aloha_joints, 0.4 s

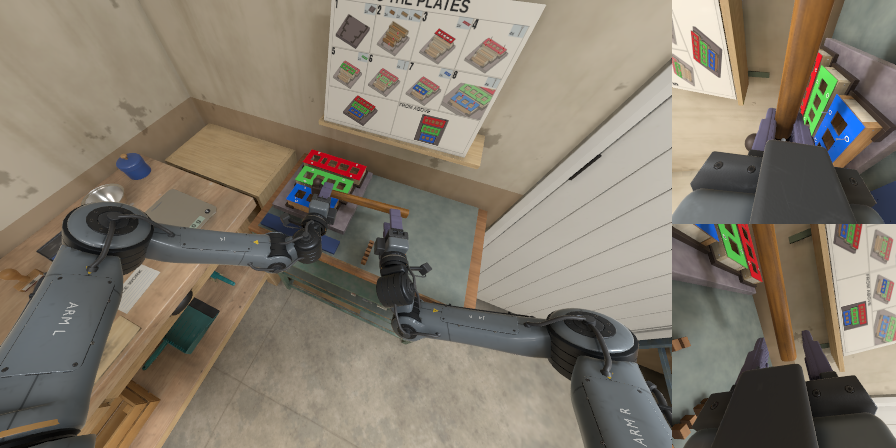R joints 65 29 -114 103 76 -60 -45, 599 -96 180, 99 2 -13, 13 -10 99, 50. L joints 86 28 -128 96 37 -62 -6, 674 98 190, 99 -8 -15, -14 9 -99, 24. Torso joints 390. Base. Head 8 58. Camera 227 10 728, 52 7 -85, 14 -99 0
[1.496, 0.488, -2.241, 1.677, 0.643, -1.085, -0.098, 0.26, 1.126, 0.513, -1.991, 1.804, 1.324, -1.052, -0.787, 0.53, 0.390, 0.000, 0.000, 0.000, 0.140, 1.011]

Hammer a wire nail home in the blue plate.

[1.497, 0.487, -2.237, 1.673, 0.639, -1.083, -0.096, 0.00, 1.128, 0.514, -1.989, 1.801, 1.313, -1.051, -0.778, 0.53, 0.390, 0.002, -0.001, 0.000, 0.139, 1.012]
